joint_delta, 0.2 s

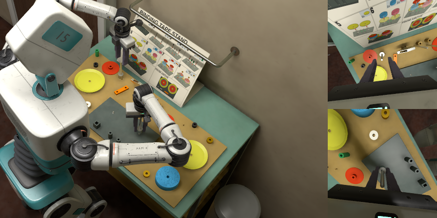R joints 88 37 -97 115 -95 83 -158, 391 -128 66, 0 0 -100, -82 57 0, 26. L joints 109 32 -113 85 -73 79 47, 524 186 143, 0 0 -100, 0 -100 0, 43. Torso joints 328. Base. Camera -263 -817 1574, 44 38 -82, 76 -64 11

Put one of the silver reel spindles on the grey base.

R490498491497487490501495 L494500497501496493501500 T506 B500500500
